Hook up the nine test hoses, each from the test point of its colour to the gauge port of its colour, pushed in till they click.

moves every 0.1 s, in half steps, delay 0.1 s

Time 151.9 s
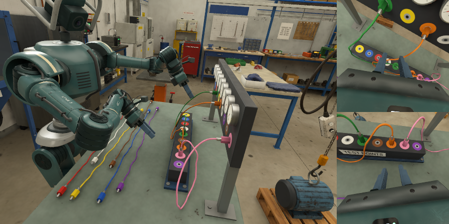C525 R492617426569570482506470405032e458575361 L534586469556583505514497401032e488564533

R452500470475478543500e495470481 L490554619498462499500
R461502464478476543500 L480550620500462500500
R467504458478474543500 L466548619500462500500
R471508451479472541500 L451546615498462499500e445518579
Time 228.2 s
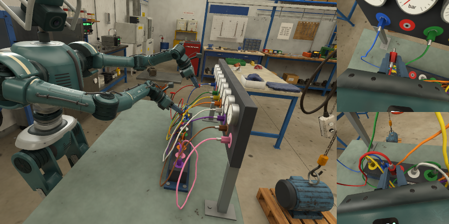C525 R528613481580558515522495403019e452576405 L550584507557581513494520402019e463564544

R518518492507506492500 L533504491501510498500
hold
hold
hold
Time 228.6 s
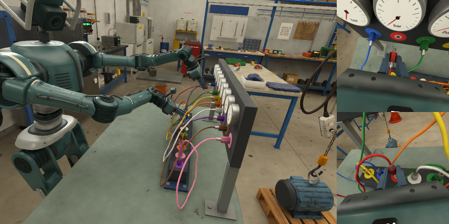C525 R532616480585551514517500401019e451579406 L558585504559581509486521403019e466563539

hold
hold
hold
hold
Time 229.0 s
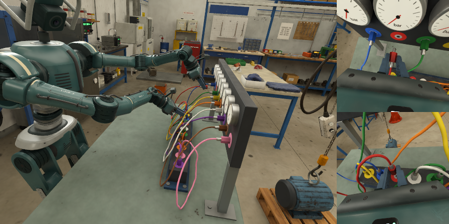C525 R532616480585551514517500401019e451579406 L558585504559580509486521403019e466563539

hold
hold
R503506495501500498500 L509502496500502500500
R506514494 L521502491500504500500
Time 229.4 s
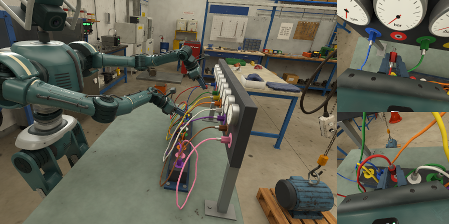C525 R532616480585551514517500401019e451579406 L558585504559580509486521403019e466563539

R505522496 L532502488
R501524498 L537500491
R498520499 L528500495
R500514500 L518498497500500500500
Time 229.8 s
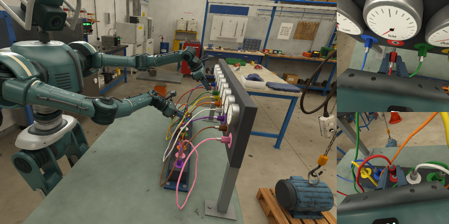C525 R533620479585551514517500401019e450581406 L564585503559581508484521403019e468562533

R500514500 L515498497
R500518500 L518500497
R500528500499500502500 L523500497499502497500
R503542499498500508500 L530502496500502496500
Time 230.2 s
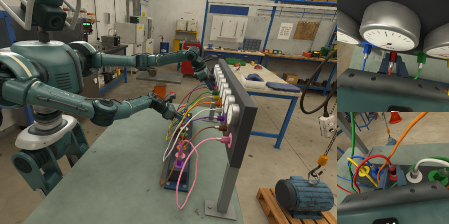C525 R533623479585550515517500401019e449584407 L567585502558581508484521403019e470560527

R503550499498500512500 L535504495500502493500
R503558499499500513500 L538504494499502490500
R503554499499500513500 L537504496
hold
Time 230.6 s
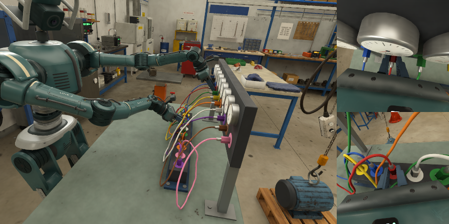C525 R533625479585551514517499401019e449585409 L570585502559580508484521404019e470559524

hold
R501532498499500509500 L518504497499500495500
R501516498501500503500 L507502500498500499500
R501506498e504494493 L500502500500500500500
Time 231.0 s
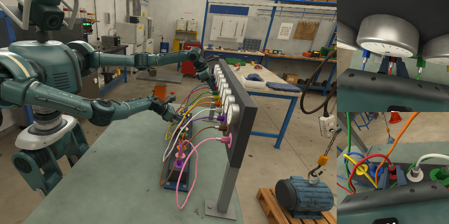C525 R533625479585550514517499401019e449585408 L570585502559580508484521403019e470559524

R501498498502502501500 L496502500500500500500
R501496498
hold
L496502500
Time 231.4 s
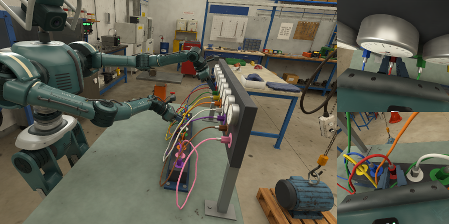C525 R533625479585551514517500401019e449584407 L570585502559580508484521403019e470560526

hold
R501496498501500498513 L496502500499500502513
hold
R498500499500500500500
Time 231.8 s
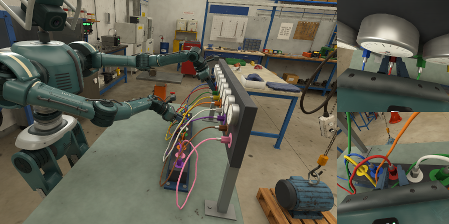C525 R534625479585550515517500401028e449584407 L569585502559580508484521403025e470560526

hold
R496500500 L497498501
R475488499 L480480498
R450470499 L458458497
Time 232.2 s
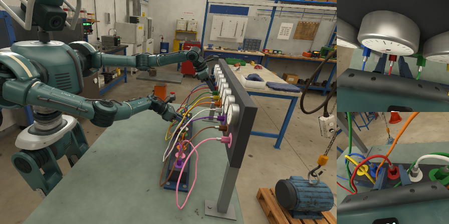C525 R531624479585550514517500401032e450584405 L567584502559581508484520403032e470560528

R422452508499500502500e509488468 L428452505502502501500
R400442519498500503500e509482480 L402460515e467504585
R388442526e507484492 L388474523e458508593
R389444524e503488502 L385482524
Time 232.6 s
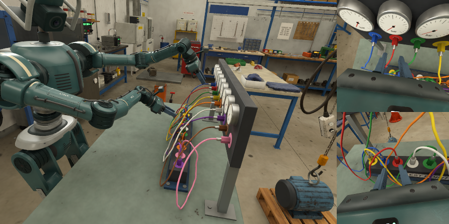C525 R515614481584552514517500401032e451582401 L552576503559581508484521404032e466560539

R400454519e501492505 L394490520
R416464514501500498500e500496512 L410494516
R439476509e500496512 L434496511
R459484507501502498500 L455498506
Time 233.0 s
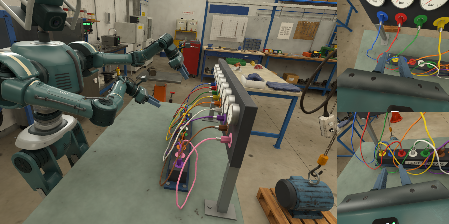C525 R494604484585551515517500401032e451580402 L530573508559581508484521404032e456562556

R479492504 L478500501
L493502500
hold
hold
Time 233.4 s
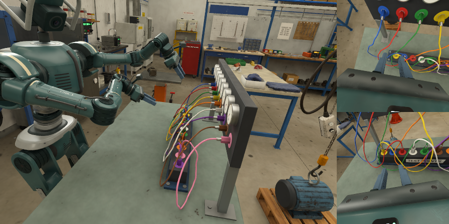C525 R491603485585550514516500401032e451580403 L527573508558581508484521404032e455562558

hold
hold
hold
hold
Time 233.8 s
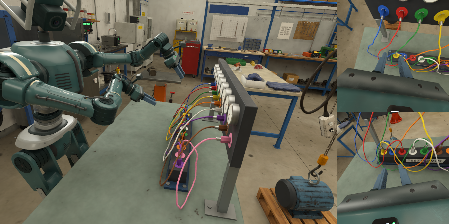C525 R491603485585550514516500401032e451580403 L527573508558581508484521404032e455562558

hold
hold
hold
hold
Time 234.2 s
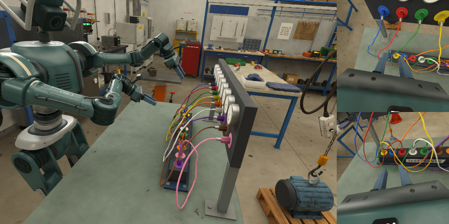C525 R491603485585550514516500401032e451580403 L527573508558581508483521404032e455562558

done
